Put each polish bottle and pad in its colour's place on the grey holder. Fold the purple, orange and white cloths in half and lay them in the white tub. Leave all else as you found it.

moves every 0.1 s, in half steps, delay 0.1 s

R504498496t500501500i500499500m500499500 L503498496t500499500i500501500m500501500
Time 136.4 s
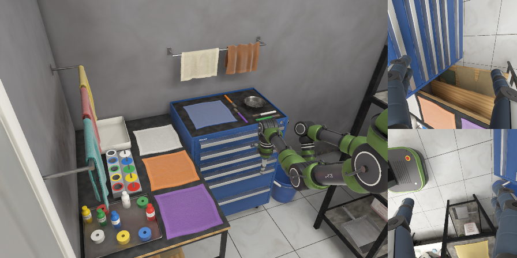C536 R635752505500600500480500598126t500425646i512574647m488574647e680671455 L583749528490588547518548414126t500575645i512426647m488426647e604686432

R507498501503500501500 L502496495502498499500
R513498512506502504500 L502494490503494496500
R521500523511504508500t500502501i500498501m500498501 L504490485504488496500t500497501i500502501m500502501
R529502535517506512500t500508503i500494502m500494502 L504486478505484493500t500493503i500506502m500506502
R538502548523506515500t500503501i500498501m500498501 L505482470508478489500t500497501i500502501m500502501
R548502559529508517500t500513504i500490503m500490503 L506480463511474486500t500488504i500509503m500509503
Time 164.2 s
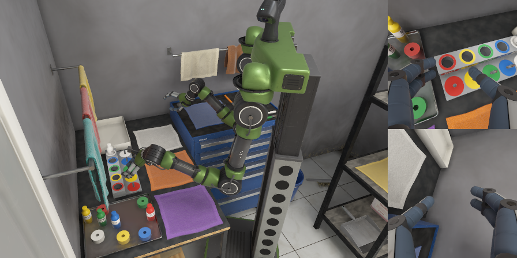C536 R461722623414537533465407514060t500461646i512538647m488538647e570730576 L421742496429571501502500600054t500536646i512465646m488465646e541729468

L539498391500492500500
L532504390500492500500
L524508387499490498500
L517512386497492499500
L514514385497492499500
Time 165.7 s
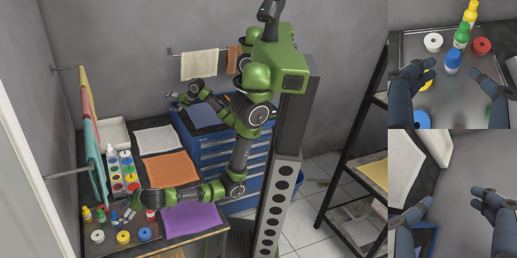C536 R461722623414538534465407514060t500461646i512538647m488538647e570730576 L422757445430571493490500600054t500536646i512465646m488465646e543729463

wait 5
L501498502
hold
hold
hold
L496506500t500499500m500501500
L487516500m500500501
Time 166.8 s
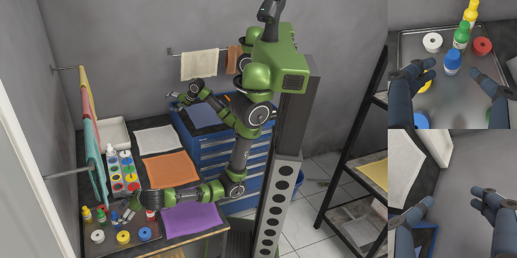C536 R461722623414537534465407514060t500461646i512538647m488538647e570730576 L421758445430571493490500600054t500536646i512465646m488465646e542729463

L478524500t500495499i500503500m500503500
L474528497500498500500t500499500i500502500m500502500
L477526498t500496499i500503500m500503499
L483522497t500501500i500501500m500501500
Lm500499500
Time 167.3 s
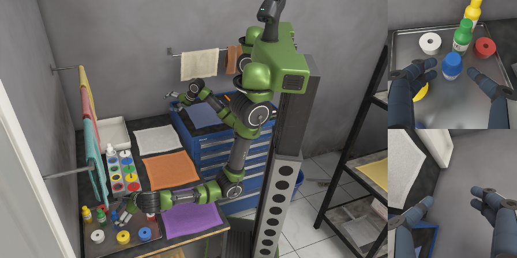C536 R461722623414538534465407514060t500461646i512538647m488538647e570730576 L417763445430571493490500599049t500533645i512467646m488467646e539729462

Lm500499500
hold
Lt500496500i500504500m500504500
Lt500489500i500512500m500512500
Li500511500
Lt500497500i500502500m500502500
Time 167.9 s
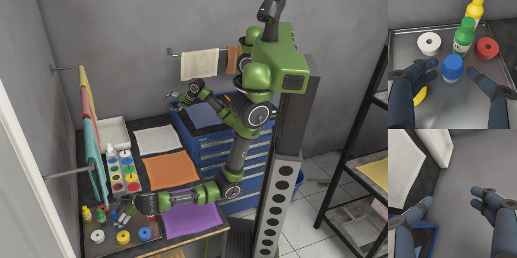C536 R461722623414537534465407514060t500461646i512538647m488538647e570730576 L416764445430571492489500599042t500530645i512471646m488470646e538729462

Lt500501500i500500501m500502500
Lt500497499i500503499m500502499
Lt500491498i500508499m500507499
Lt500486496i500511497m500510497
hold
Lt500488496i500510497m500510497
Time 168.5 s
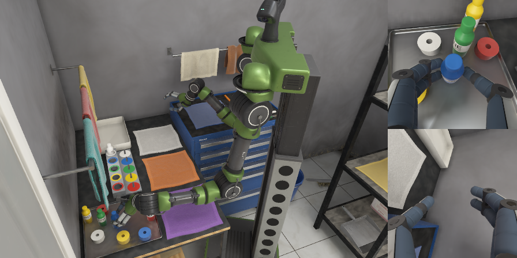C536 R461722623414537534465407514060t500461646i512538647m488538647e570730576 L416764445430571492489500599030t500524645i512477647m488477646e538729462

hold
hold
L501490502i500511497
L501478502
L501462502
L503448501
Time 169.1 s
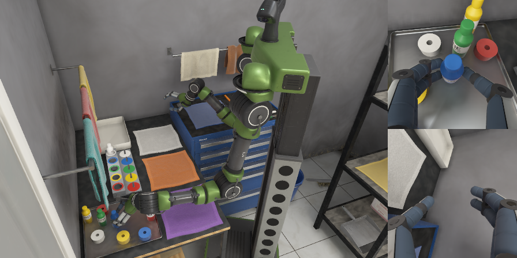C536 R461722623414537534465407514060t500461646i512538647m488538647e570730576 L416762445430571492489500599029t500523645i512477647m488477646e538729462

L503436510499502498500
L501430524500504500500
L497444555500508500500
L495466583500512500500
L493484602500516500500
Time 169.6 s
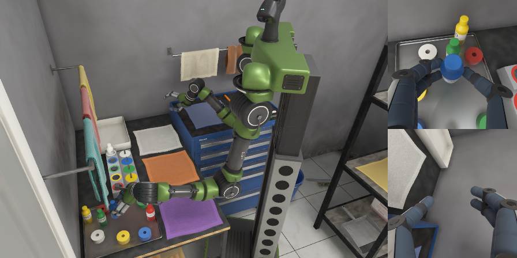C536 R461722623414537534465407514060t500461646i512538647m488538647e570730576 L415751450430571494492500600029t500523645i512477647m488477646e537728462

L492492609500516500500
L486492610500514500500
L480494611500512500500
L473496607501510502500
L469498607503508501500
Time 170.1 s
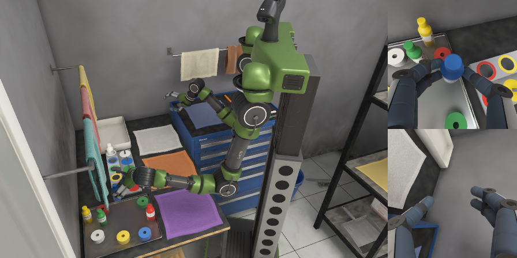C536 R461722623414537534465407514060t500461646i512538647m488538647e570730576 L412749473430571501502501600029t500523645i512477647m488477646e535728465

L466498607503506501500
L466498607500506500500
L466498607500506500500
L466498607500508500500
L466496607
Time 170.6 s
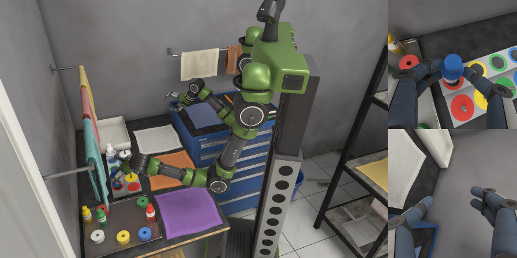C536 R461722623414537534465407514060t500461646i512538647m488538647e570730576 L405749496430571504506500600029t500523645i512477647m488477646e528727468

L466498607501508502500
L466498607
L465498605501508502500
L465496605
L468498601500506500500
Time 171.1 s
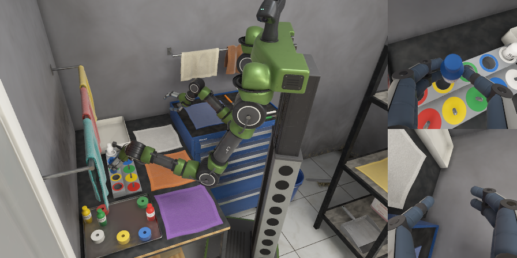C536 R461722623414538534465407514060t500461646i512538647m488538647e570730576 L397749518430571508511500599029t500523645i512477647m488477646e518723475

L470498596500506500500
L473498588500506500500
L476498577
L480500566502504499500
L485506550
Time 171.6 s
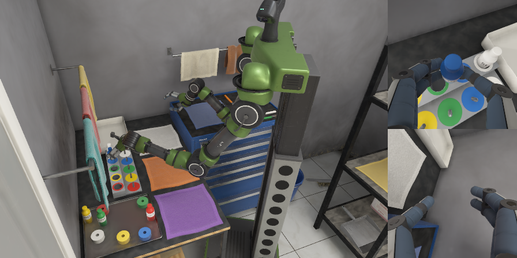C536 R461722623414538534465407514060t500461646i512538647m488538647e570730576 L390750538430571510514501599029t500523645i512477647m488477646e508717483

L488514539
L494520523
L499520512
L502512504
hold
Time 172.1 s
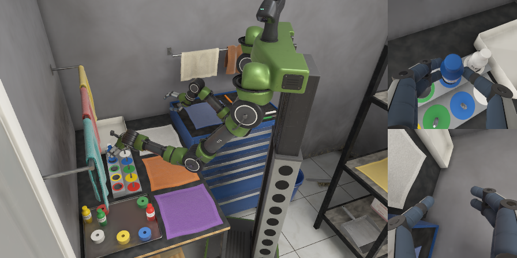C536 R461722623414538534465407514060t500461646i512538647m488538647e570730576 L388753544431571511515500599029t500523645i512477647m488477646e504714487

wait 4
L501498497
hold
hold
L503500496499500503500
L502504495
L502512495
L500518496
